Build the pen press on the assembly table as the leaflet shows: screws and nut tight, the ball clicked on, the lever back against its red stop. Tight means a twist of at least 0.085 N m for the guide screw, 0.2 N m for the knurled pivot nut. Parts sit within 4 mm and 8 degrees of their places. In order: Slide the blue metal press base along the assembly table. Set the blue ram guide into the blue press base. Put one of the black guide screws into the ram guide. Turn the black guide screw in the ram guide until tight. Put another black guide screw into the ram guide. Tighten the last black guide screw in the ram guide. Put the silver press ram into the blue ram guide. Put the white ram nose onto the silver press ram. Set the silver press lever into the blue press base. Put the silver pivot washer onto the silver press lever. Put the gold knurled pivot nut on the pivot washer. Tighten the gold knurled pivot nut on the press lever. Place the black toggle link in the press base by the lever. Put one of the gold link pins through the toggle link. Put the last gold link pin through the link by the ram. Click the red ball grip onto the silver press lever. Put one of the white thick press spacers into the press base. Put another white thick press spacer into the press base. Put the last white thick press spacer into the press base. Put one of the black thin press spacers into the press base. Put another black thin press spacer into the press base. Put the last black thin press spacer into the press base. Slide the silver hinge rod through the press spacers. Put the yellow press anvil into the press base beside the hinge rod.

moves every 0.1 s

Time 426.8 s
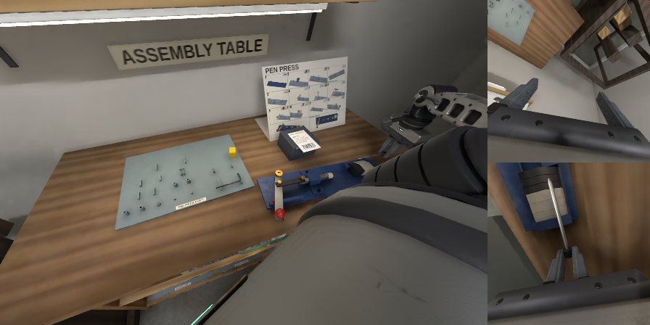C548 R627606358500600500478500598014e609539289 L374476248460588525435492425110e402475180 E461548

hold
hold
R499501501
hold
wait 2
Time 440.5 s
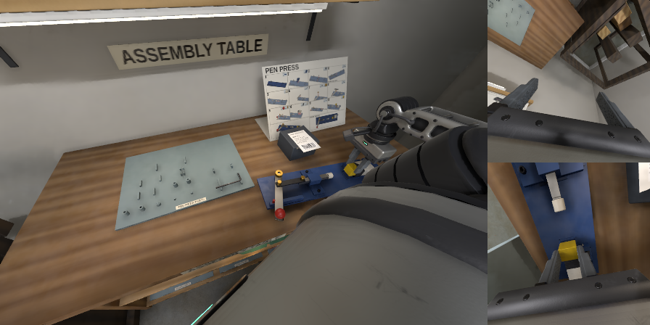C548 R592608343500600500478500598031e611543274 L374476248460588525435492425110e402475180 E461548

R502506500
R501505501
R500506501
R500506500
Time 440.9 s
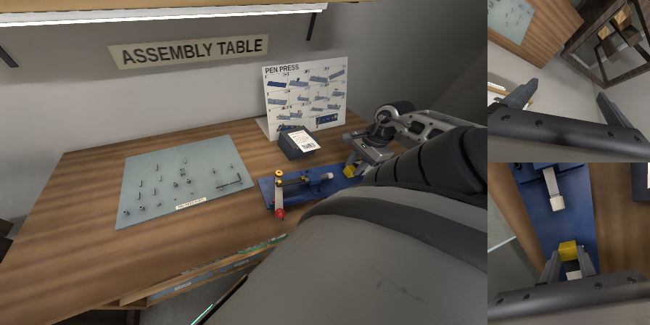C548 R592611343500600500478500598031e611543275 L374476248460588525435492425110e402475180 E461548

R500505500
R500504500
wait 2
R500503500
R500502500
hold
R500501501
hold
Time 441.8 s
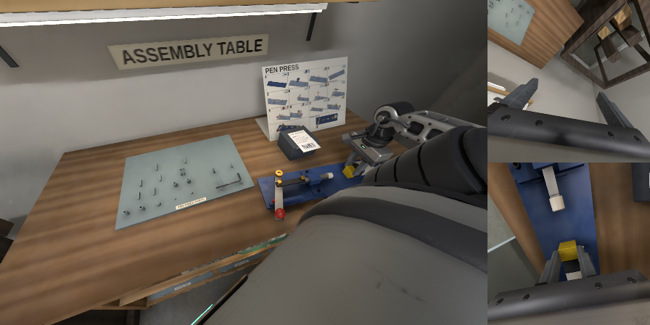C548 R592611343500600499478501598031e611543275 L374476248460588525435492425110e402475180 E461548

hold
R500501500501500500500
R501501499
hold
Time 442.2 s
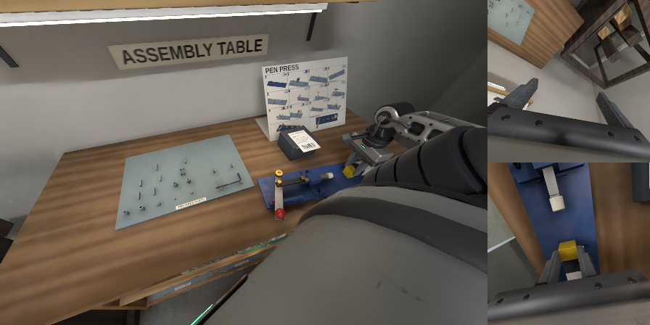C548 R592611343500600500478500598031e611543275 L374476248460588525435492425110e402475180 E461548

R501502498
R500502499
R500502500
hold
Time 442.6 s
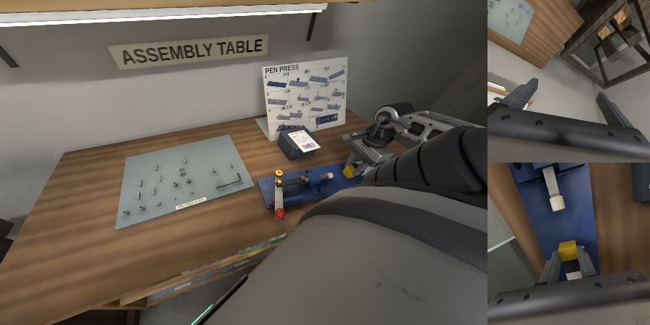C548 R592611343500600500478500598031e611543275 L374476248460588525435492425110e402475180 E461548

hold
R501501500
R502502500
R502502501
R501501501
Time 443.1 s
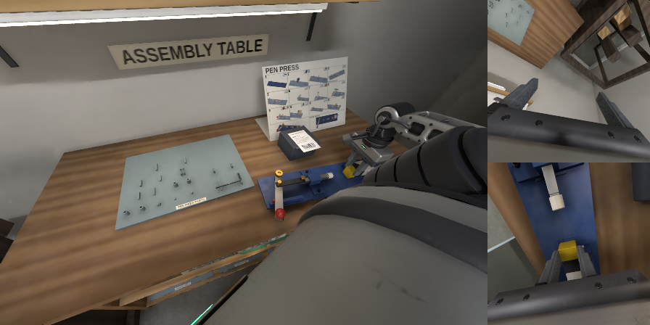C548 R593611343500600500478500598031e611543275 L374476248460588525435492425110e402475180 E461548

R499501501
R498500500
R498499500
R499499499
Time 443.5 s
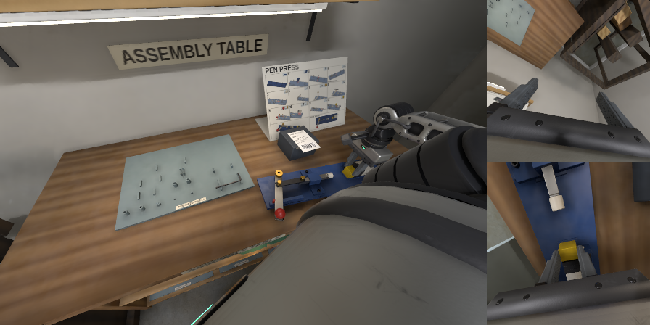C548 R592611343500600500478500598031e610543275 L374476248460588525435492425110e402475180 E461548

hold
R500500498
hold
R501500499
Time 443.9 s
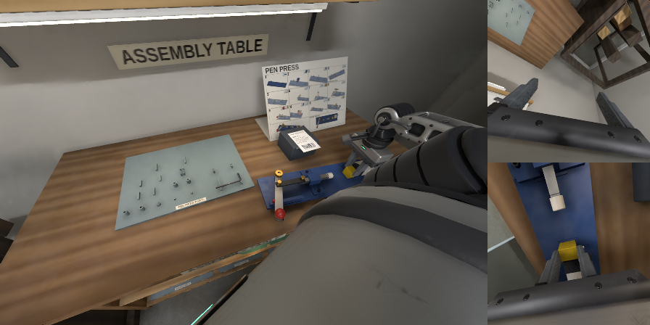C548 R592611343500600501478499598031e611543274 L374476248460588525435492425110e402475180 E461548

R501500500
R501500501
hold
R499500500
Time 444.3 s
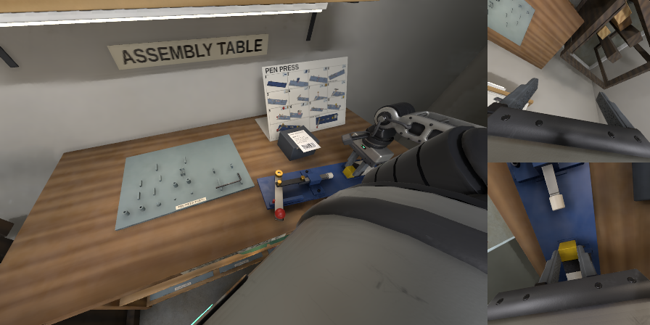C548 R592611343500600500478500598031e611543275 L374476248460588525435492425110e402475180 E461548

hold
hold
R500501500
R500502500e499504500
hold
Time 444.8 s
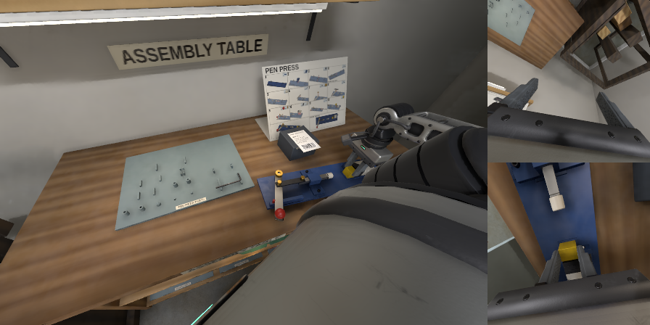C548 R592612343500600500478500598031e610543275 L374476248460588525435492425110e402475180 E461548

hold
hold
R500500500500500500510
hold
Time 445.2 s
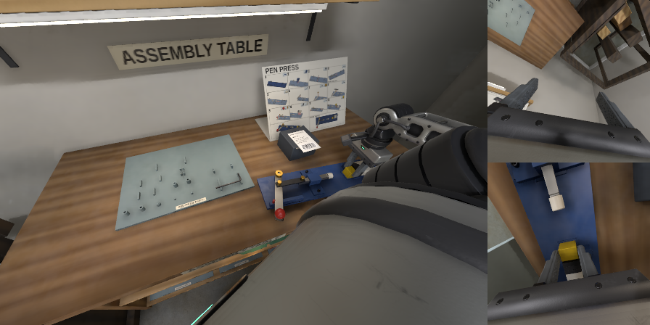C548 R592612343500600500478500598041e610544275 L374476248460588525435492425110e402475180 E461548

hold
hold
R500494500
R500484500
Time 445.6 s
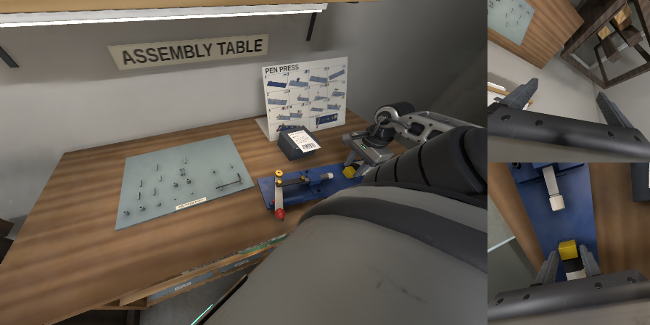C548 R592610343500600500478500598041e610543274 L374476248460588525435492425110e402475180 E461548

R499474500
R496466500e501496499
R486467501e500499504
R472474501e499498511
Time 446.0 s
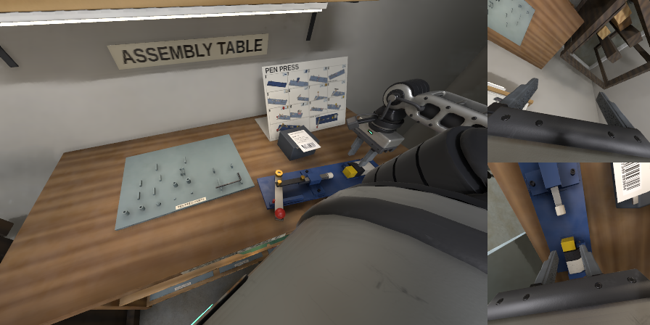C548 R588596344500600500478500598041e611541274 L374476248460588525435492425110e402475180 E461548

R460481502e498497519
R455486502e497495524
R454489501e496495526
R454489501e494495529
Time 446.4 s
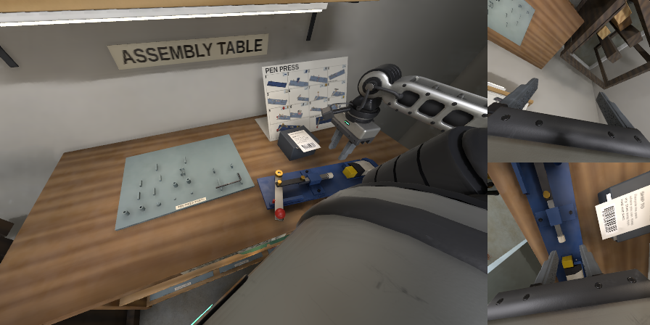C548 R568590344500600500478500598041e610539284 L374476248460588525435492425110e402475180 E461548

R454489502e492495532
R455489502e490494533
R461491501
R469493500
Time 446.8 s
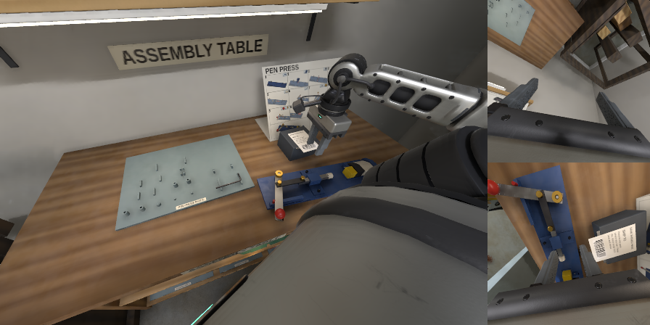C548 R550586345500600500478500598041e606537298 L374476248460588525435492425110e402475180 E461548

R480495500
R491498500
hold
hold
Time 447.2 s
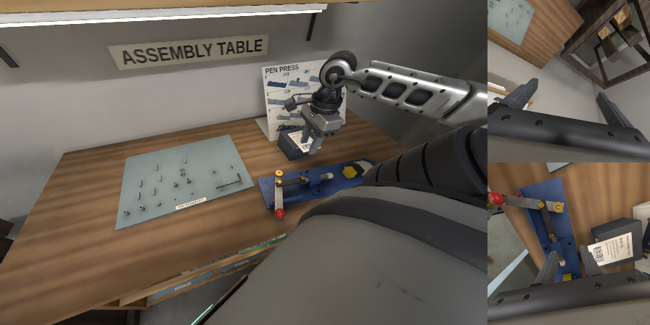C548 R546585345500600500478500598041e604535302 L374476248460588525435492425110e402475180 E461548

hold
hold
hold
hold
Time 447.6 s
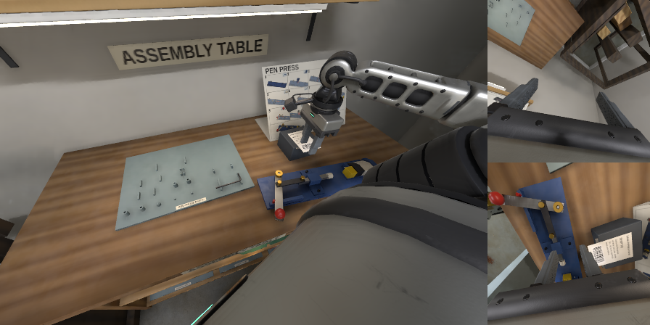C548 R546585345500600500478500598041e604535302 L374476248460588525435492425110e402475180 E461548

hold
